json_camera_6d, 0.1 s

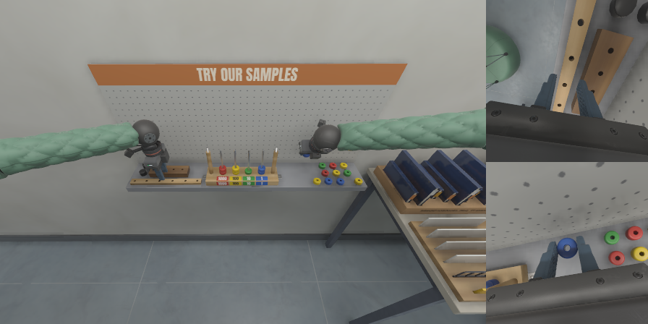R 275 -40 855, 0 18 98, 100 -1 0, 31. L -333 48 824, 0 72 70, 0 -70 72, 34. Base. Head 0 44. Camera 669, 0 -72 -70
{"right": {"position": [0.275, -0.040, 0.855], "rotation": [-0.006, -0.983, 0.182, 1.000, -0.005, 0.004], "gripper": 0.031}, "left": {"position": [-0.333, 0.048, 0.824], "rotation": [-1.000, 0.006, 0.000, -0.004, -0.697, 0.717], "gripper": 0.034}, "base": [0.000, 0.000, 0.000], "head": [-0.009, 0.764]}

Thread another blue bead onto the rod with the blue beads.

{"right": {"position": [0.236, -0.060, 0.815], "rotation": [-0.005, -0.983, 0.183, 1.000, -0.005, 0.002], "gripper": 0.023}, "left": {"position": [-0.333, 0.048, 0.824], "rotation": [-1.000, 0.007, 0.001, -0.004, -0.697, 0.717], "gripper": 0.034}, "base": [0.000, 0.000, 0.000], "head": [-0.007, 0.763]}
